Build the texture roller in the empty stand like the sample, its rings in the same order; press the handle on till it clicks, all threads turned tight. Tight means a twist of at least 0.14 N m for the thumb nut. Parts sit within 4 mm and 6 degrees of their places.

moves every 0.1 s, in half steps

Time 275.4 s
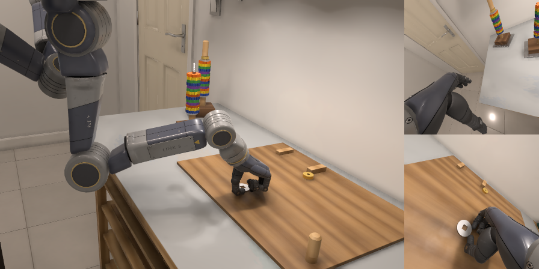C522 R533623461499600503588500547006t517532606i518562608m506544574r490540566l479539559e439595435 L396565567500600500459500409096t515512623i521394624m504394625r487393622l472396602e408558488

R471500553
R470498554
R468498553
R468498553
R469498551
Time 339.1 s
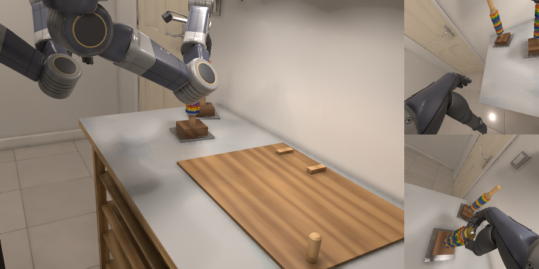C522 R495563564500600500500500600024t515529624i524567625m506568625r490540564l479539558e496553472 L396565567500600500459500409096t515512623i521394624m504394625r487393622l472396602e408558488

Ri499488497r500500497l501501497
R497498498500510500500t502521493i498488497m500488496r500500497l501500498
R497498498500534500500t502522492r500500497l500500498
R496498500500552500500t503523492r500500497l500500498
R497498501500560500500
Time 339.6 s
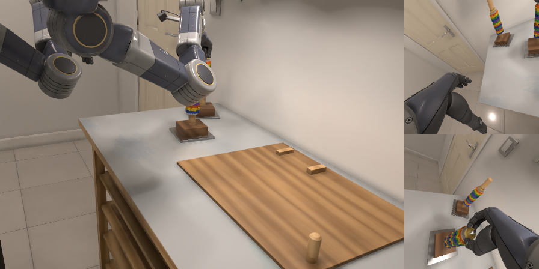C522 R495563564500600500523500597022t515529624i524566625m506567625r490540560l479540554e495554473 L396565567500600500459500409096t515512623i521394624m504394625r487393622l472396602e408558488

R497498501500562500500t503520493i498490497m500489496r500501497l500501498
R497498501500560500500t502517495i499491498m500491497l500501498
R496498500498556499500e488484528
R497498501498552499500r499501499l500501499
R497498501500550500500
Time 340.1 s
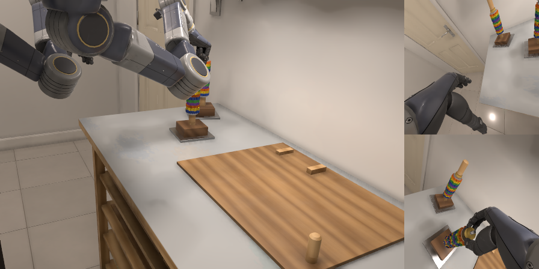C522 R494563564500600500574500567023t514529624i524566625m507567625r490541557l478541551e491552480 L396565567500600500459500409096t515512623i521394624m504394625r487393622l472396602e408558488

R497498501500548500500
R498498499500546500500i498492497r500502499
R498498499500544500500t504519494i498491497m499490497
R498498499500534500500t506522493i498490497m499489496
R497498498500516500500t507525491i498489497m499487495
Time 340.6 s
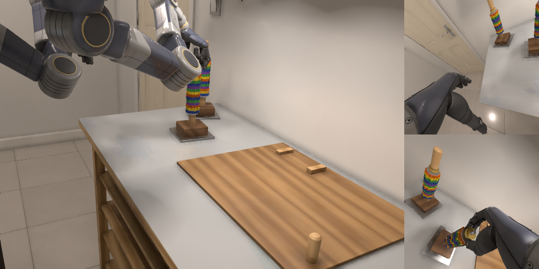C522 R494563564500600500593500536022t512529624i524565625m506568625r490543556l478541551e485549487 L396565567500600500459500409096t515512623i521394624m504394625r487393622l472396602e408558488

R498498496t508526490i498489496
Rm499486494
R499498497
hold
Rt509525491m499486495
